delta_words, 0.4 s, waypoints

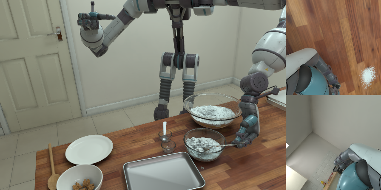R -201 129 1105, 77 -7 -64, -64 -10 -76, 119, tips 21 -14 152, 30 130 154, 6 130 155. L 324 554 711, -69 27 -67, -34 -94 -3, 0, tips 23 -49 152, 31 -64 155, 6 -63 152. Camera 642, -2 43 90, 100 6 0

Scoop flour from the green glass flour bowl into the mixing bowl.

R right 0t500500500m500500500 Lt504474489i497521490m501507496
